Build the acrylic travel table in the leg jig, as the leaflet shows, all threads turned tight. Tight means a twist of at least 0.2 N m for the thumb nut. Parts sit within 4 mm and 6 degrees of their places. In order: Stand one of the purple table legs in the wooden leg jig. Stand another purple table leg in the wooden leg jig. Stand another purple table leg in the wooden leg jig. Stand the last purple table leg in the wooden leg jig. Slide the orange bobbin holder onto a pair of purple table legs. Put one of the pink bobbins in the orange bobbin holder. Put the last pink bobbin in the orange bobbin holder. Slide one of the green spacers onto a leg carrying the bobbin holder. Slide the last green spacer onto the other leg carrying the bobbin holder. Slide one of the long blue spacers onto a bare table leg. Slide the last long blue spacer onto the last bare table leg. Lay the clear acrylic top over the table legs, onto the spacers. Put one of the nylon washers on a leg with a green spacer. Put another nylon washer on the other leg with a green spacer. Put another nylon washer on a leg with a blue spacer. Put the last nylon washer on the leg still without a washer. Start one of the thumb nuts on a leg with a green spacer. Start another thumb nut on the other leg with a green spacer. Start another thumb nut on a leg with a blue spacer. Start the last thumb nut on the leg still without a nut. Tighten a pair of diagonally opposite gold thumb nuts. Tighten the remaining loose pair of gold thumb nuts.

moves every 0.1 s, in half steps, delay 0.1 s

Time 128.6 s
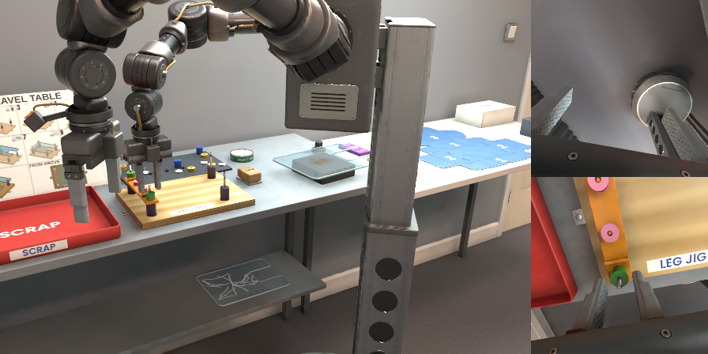C521 R429627557500600500584500554032e449533608 L433592448500600500516500599110e479494419

R501466523
R501486531e496478531
R501500547
R502508563
R503516586500498500500
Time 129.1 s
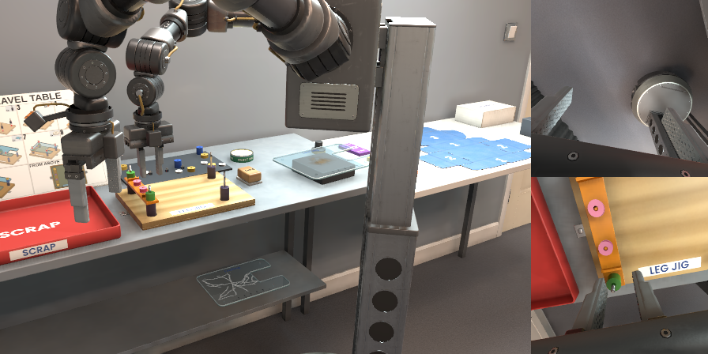C521 R429624566500600500584500554032e449528618 L433592448500600500516500599110e479494419

R503520605
R505522611500498500500
R505522611
R505522611500498500500
R504522609e522502593
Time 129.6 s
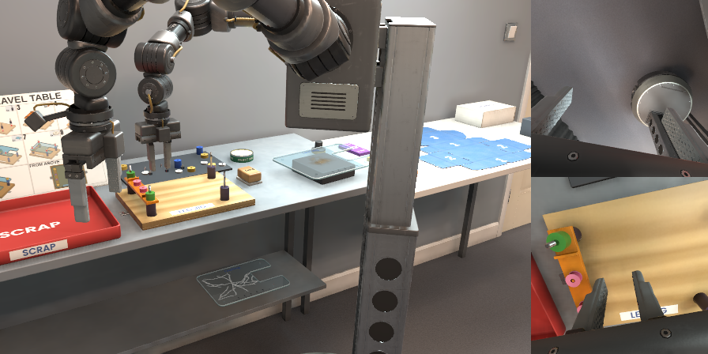C521 R430629593499600500584500555032e451531643 L433592449500600500516500599110e479494419

R503524612500498500500e526498585
R503522612e531504585
R505522611502498499500e531508582
R505522611e534508578
R502522610500498500500e536502574
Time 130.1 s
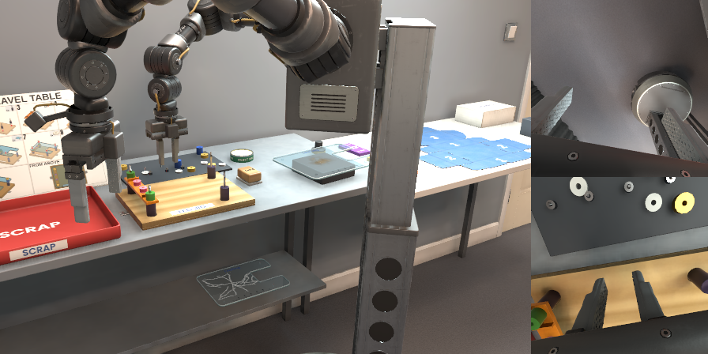C521 R430635621500600500583500556032e458532664 L433592449500600500516500599110e479494419

R503524612500498500500
R504522609500498500500
R505520604500498500500
R503516586
R502512563
